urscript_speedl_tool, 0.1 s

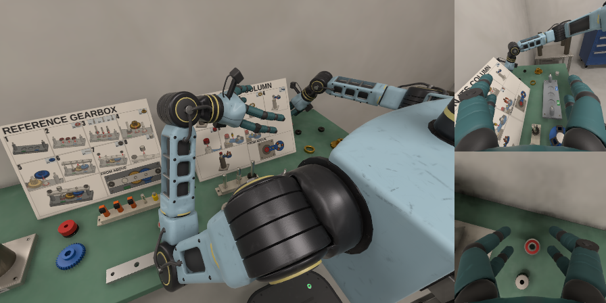R 280 521 863, -31 85 42, 79 -1 61, 58, tips 19 -37 131, 19 37 131, -19 37 131, -19 -37 131. L 75 268 472, 78 31 54, 50 18 -84, 112, tips 19 66 131, 19 -66 131, -19 -66 131, -19 66 131. Base. Camera 588, -2 66 75, 100 3 0

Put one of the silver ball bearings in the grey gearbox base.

speedl(in_tool([0.000, 0.000, 0.000, 0.00, 0.00, 0.00]), a=5) # right
rq_move(122) # right
set_thumb([0.000, 0.000, 0.000]) # right
set_index([0.000, 0.000, 0.000]) # right
set_middle([0.000, 0.000, 0.000]) # right
set_ring([0.000, 0.000, 0.000]) # right
speedl(in_tool([0.000, 0.000, 0.000, 0.00, 0.00, 0.00]), a=5) # left
rq_move(0) # left
set_thumb([0.000, 0.000, 0.000]) # left
set_index([0.000, 0.000, 0.000]) # left
set_middle([0.000, 0.000, 0.000]) # left
set_ring([0.000, 0.000, 0.000]) # left
set_base([0.000, 0.000, 0.00])
